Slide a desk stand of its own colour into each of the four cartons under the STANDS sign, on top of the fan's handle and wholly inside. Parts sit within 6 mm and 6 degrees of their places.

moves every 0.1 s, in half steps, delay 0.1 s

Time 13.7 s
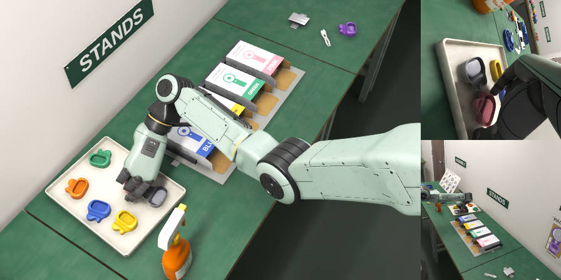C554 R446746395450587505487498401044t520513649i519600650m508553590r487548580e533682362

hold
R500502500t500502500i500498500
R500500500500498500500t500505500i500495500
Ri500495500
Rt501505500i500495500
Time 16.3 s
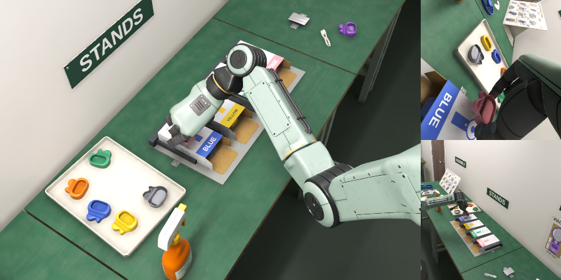C554 R478730422463587532433499426033t519520649i520590650m508554576r487551568e556694355

R515520513502508498500
R506520504500504500500
R500514500
R500510500
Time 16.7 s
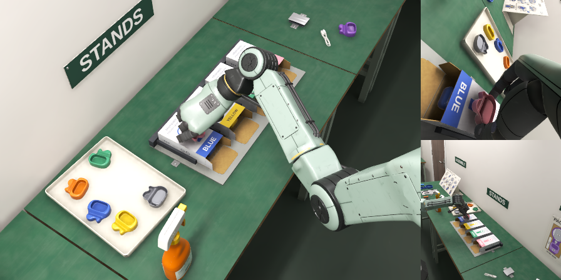C554 R482734426466587535427499432033t519520649i520590650m508554576r487551568e558695354

hold
hold
hold
Rt501508499i501492499
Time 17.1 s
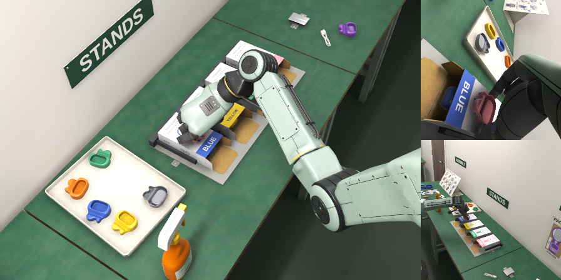C554 R482735426466587535427499432033t519520649i520590650m508554576r487551568e558695354

Rt501500500i500499500
Rt500499500i500501500
hold
Rt499500500i500501500
Rt500499500i500501500
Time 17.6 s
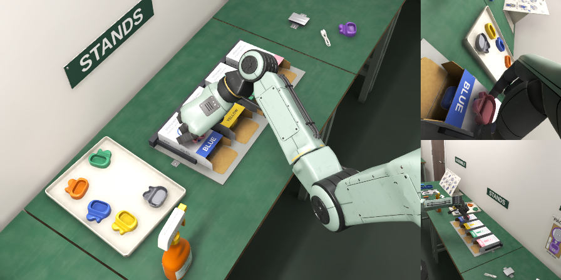C554 R482735426466587535427499432036t520518649i520592650m508554576r487551568e558695354

Rt500496500i500504500
Rt500496500
Rt500498500m500499503r500499502
Rt500501500m500499507r500499506
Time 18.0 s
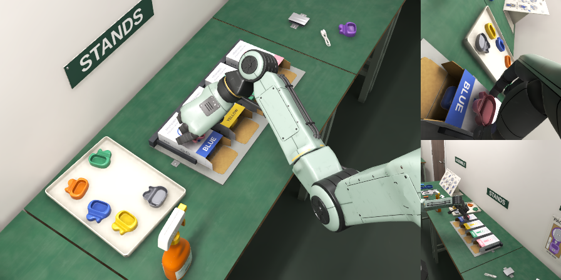C554 R482735426466587535427499432040t519515649i520595650m508554576r487551568e558695354

R500494498m500500507r500497508
R500484498502500500500m500500507r500498508
R504478496506500504500m500500507r500499506
R510480492510500508500
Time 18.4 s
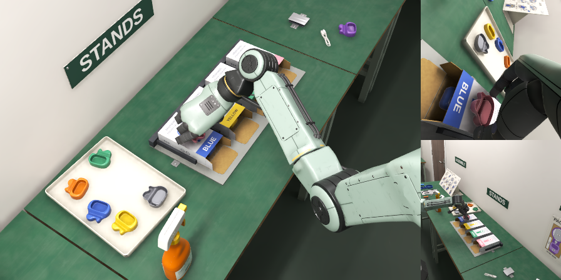C554 R482734426466587536427499432039t519516649i520596650m508553584r487549576e558695353

R515488487513500515500r500500502
R519498483517500519500
R519508485519500519500m500500501
R515514489515500515500
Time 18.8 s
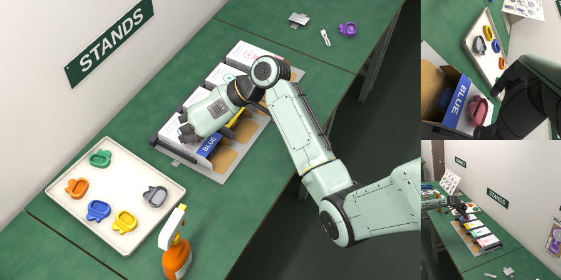C554 R485730424458579544427499432039t519516649i520596650m508553589r487548579e563699346

R508518492510502510500
R504520496506502506500
R502516498504500502500
R502512498
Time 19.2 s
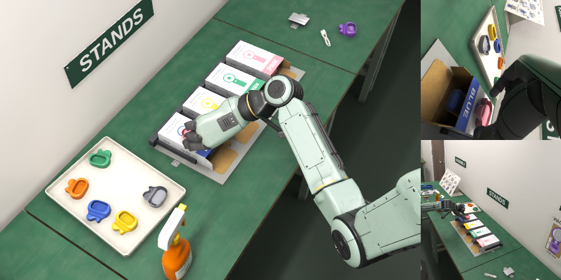C554 R487734422451571551426498432039t519516649i520596650m508553589r487548579e567701338

R500508500
hold
R500500500
hold
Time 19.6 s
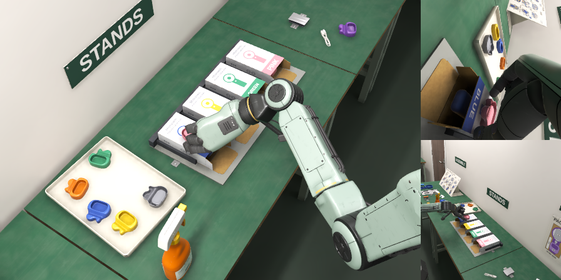C554 R487736422451571551427499432039t519516649i520596650m508553589r487548579e567702338

hold
Rt500503500i500497500
Rt500505500i500495500
Ri500495500
Rt500504500i500495500
Rt500504500i500494500
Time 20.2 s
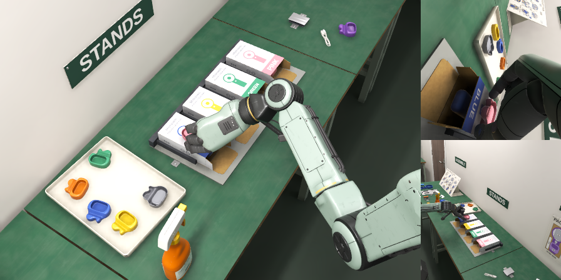C554 R487736422451571551427499432033t519520649i520591650m508553589r487548579e567702337

Rt500504500i500494500
Rt500504500i500494500
Rt500504500i500494500
Rt500504500i500494500
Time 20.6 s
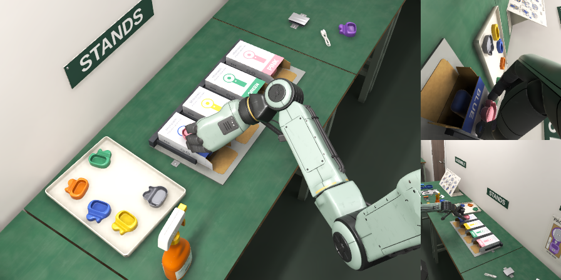C554 R487736422451571551427499432025t519525649i520585650m508553589r487548579e567702337

Rt500504500i500494500
Rt500502499i500496499
Rt500506499i501493498m500500498r500500498
Rt501509498i502491497m500500496r500500496
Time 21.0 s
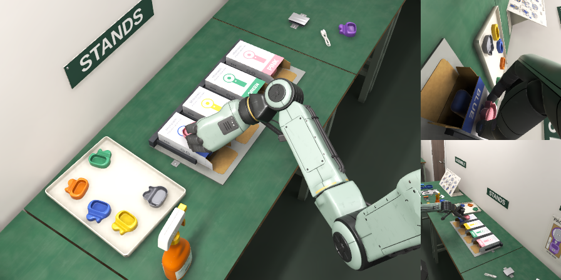C554 R487735422451571551427499432022t519526649i520581650m508553589r487548579e567702337

Rt501510498i501492498
Rt501511498i501492498m500500496r500500496
Ri501491498m500500496r500500497
Rm500500496r500500497
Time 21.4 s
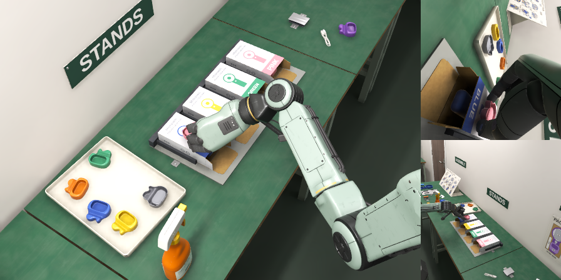C554 R487736422451571551427499432020t520527648i520580650m508553585r487549574e567702337

Ri501490498m500500496r500501497
Rt501511498m500500496r500501497
R500492500r500501497
R500480500t501512498i502489498m500500497r500501497
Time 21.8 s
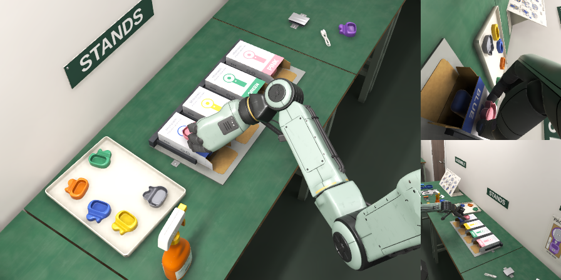C554 R487735422451571551427499432020t520527648i520580650m508553580r487549571e567702337

R500462500498502500500i502489497m500501497
R498444500496504498500i502488497r500501498
R496438502492508494500r500502499
R494440502485516487500m500500499
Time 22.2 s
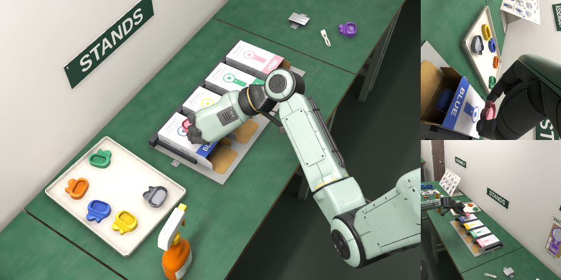C554 R487726422454572551425498434020t520528648i521580650m508554576r487551568e567701339

R492452504479522483500
R492468506479524483500
R492484504477524485500
R494490504477526487500
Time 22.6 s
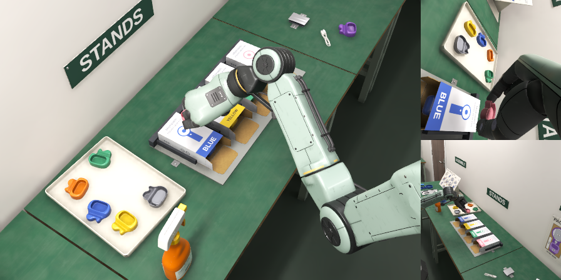C554 R486717423471584545415499447020t520528648i521580650m508554576r487552567e562699345

R494494506476526489500
R494498506474524489500
R494498508474524489500
R496498508474524491500
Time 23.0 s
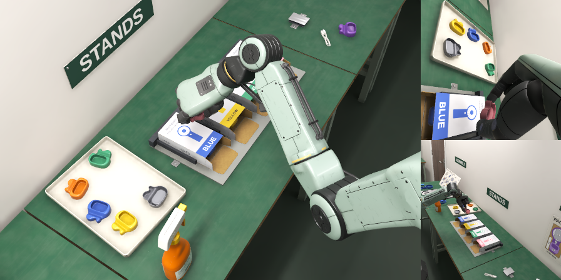C554 R485717423487594532406499465020t520528648i521580650m508554576r487552567e558697350

R496500506474524493500
R496500508474524495500
R496500508474524495500
R498500508474524497500
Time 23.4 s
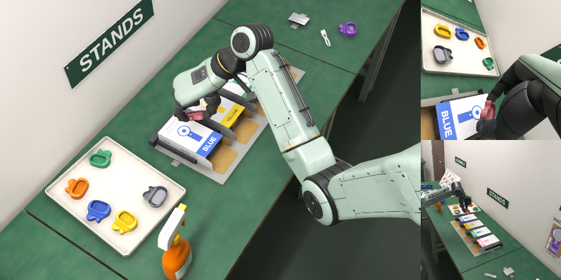C554 R485717424497599514401499483020t520528648i521580650m508554576r487552567e554693356

R498500508474524497500
R498500508474524499500
R500502508472524501500
R500502508472524503500
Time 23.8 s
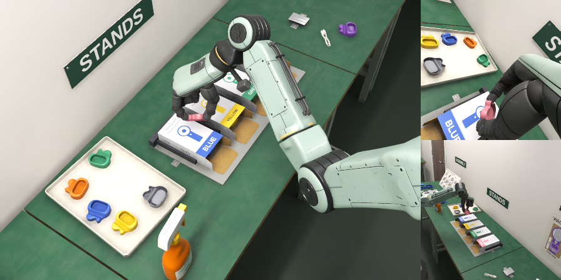C554 R484717425499600494400500502020t520528648i521580650m508554576r487552567e553691361

R500502508474526503500
R502502508474526503500
R502502508474524505500
R502504508476524507500
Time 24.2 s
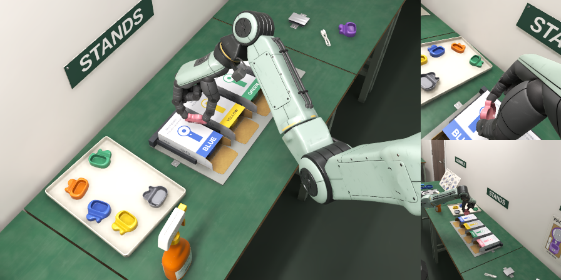C554 R484718426494596474402500521020t520528648i521580650m508554576r487552567e553689365

R502504506476524509500
R504504506476524509500
R504506506475524511500
R502508504475526511500
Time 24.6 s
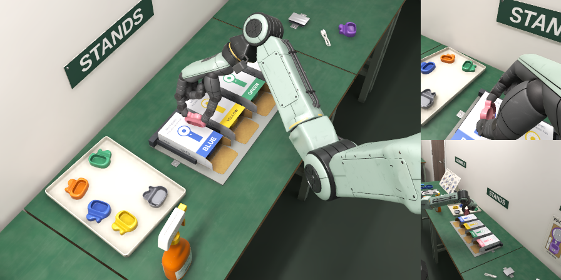C554 R484718427482589458408500539020t520528648i521580650m508554576r487552567e556689366

R504514504475526513500
R504518504477524513500
R504522504481520511500
R502528502488516509500
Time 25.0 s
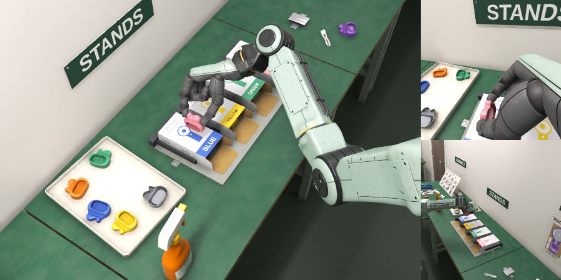C554 R484721427466578447417500555020t520528648i521580650m508554576r487552567e559690364

R502526502492510506500
R502522500
R500518500
R500514500
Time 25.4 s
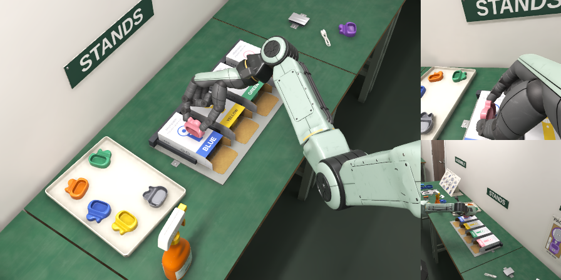C554 R484726428460573445420501560020t520528648i521580650m508554576r487552567e561692362

R500506500
hold
hold
R500500500500500502500t501506499i500494499
Rt500501500i500499500
